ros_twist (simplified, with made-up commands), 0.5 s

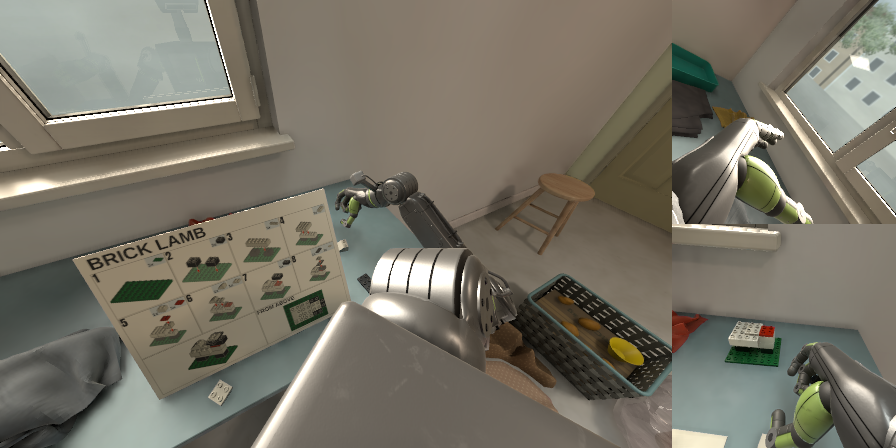R 315 -506 823, 38 39 -84, 72 -70 0, 30, tips 16 16 107, 16 78 107, 6 43 74, -10 41 65, -21 39 59. L 509 203 1088, 62 -77 -12, -78 -62 -2, 96, tips 15 12 123, 21 -106 124, 4 -106 125, -13 -107 122, -28 -104 102. Head -59 44. Camera 62 -72 1281, 37 -62 -70, -86 -52 0

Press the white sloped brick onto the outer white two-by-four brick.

right_twist: {linear: {x: -0.091, y: 0.046, z: -0.038}, angular: {x: 0.00, y: 0.00, z: 0.00}}
right_gripper: {position: 0.030}
right_thumb: {thumb_x: 0.000, thumb_y: 0.000, thumb_z: 0.000}
right_index: {index_x: 0.000, index_y: 0.000, index_z: 0.000}
right_middle: {middle_x: 0.000, middle_y: 0.000, middle_z: 0.000}
right_ring: {ring_x: 0.000, ring_y: -0.002, ring_z: 0.000}
right_little: {little_x: 0.000, little_y: 0.000, little_z: 0.002}
left_twist: {linear: {x: -0.001, y: 0.001, z: 0.000}, angular: {x: 0.00, y: 0.00, z: 0.00}}
left_gripper: {position: 0.096}
left_thumb: {thumb_x: 0.000, thumb_y: 0.000, thumb_z: 0.000}
left_index: {index_x: 0.000, index_y: 0.000, index_z: 0.000}
left_middle: {middle_x: 0.000, middle_y: 0.000, middle_z: 0.000}
left_ring: {ring_x: 0.000, ring_y: 0.000, ring_z: 0.000}
left_little: {little_x: 0.000, little_y: 0.000, little_z: 0.000}
head: {pan: 0.00, tilt: 0.00}
